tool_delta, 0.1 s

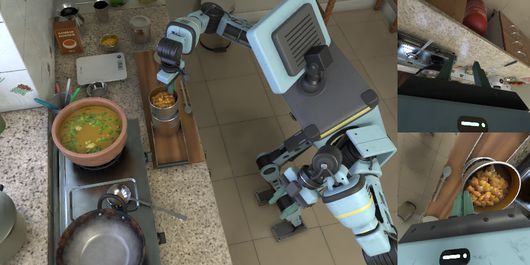R -72 1167 1005, 0 100 -1, -55 -1 -84, 3. L 264 1068 476, -49 82 -29, 50 0 -86, 44. Base. Camera 2157, 2 82 57, 100 -3 0

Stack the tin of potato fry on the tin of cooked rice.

R503500506499500500497 L500500500 B500500500
